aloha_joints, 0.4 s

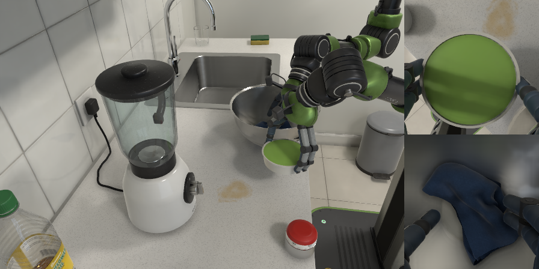R joints -47 -3 110 14 -63 126, 419 111 234, 40 0 -91, 0 -100 0, 74, tips 0 -46 145, 12 44 147, -12 46 147. L joints 28 -18 135 35 -90 107, 389 325 287, 21 19 -96, 67 -74 0, 97, tips 0 57 146, 12 -58 147, -12 -56 147. Torso joints 749. Camera 422 945 784, 21 -78 -58, -97 -21 -7
[0.486, -0.321, 2.354, 0.603, -1.565, 1.860, 0.77, 0.000, 0.057, 0.146, 0.012, -0.058, 0.147, -0.012, -0.056, 0.147, -0.812, -0.045, 1.912, 0.245, -1.108, 2.207, 0.59, 0.000, -0.046, 0.145, 0.012, 0.044, 0.147, -0.012, 0.046, 0.147, 0.749]

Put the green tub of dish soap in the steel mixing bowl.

[0.471, -0.298, 2.386, 0.621, -1.632, 1.865, 0.65, 0.000, 0.028, 0.145, 0.012, -0.028, 0.147, -0.012, -0.029, 0.147, -0.810, -0.037, 1.947, 0.242, -1.149, 2.217, 0.60, 0.000, -0.047, 0.145, 0.012, 0.046, 0.146, -0.012, 0.046, 0.147, 0.749]
